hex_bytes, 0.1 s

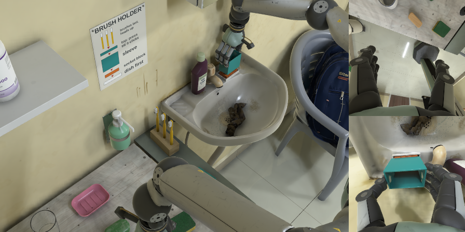R 245 1065 1269, -5 100 5, -71 0 -71, 75, tips 0 -49 145, 23 44 147, 0 44 147, -23 43 147. L -32 921 383, 0 100 0, 53 0 85, 126, tips 0 76 145, 23 -74 147, 0 -74 147, -23 -74 147. Base. Camera 1259, 1 75 66, 100 -1 0

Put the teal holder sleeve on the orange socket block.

8047FD80D80080080085E8008008008008008008008008008008008007FB8027FD800800800000800800800800800800800800800800800800800800800
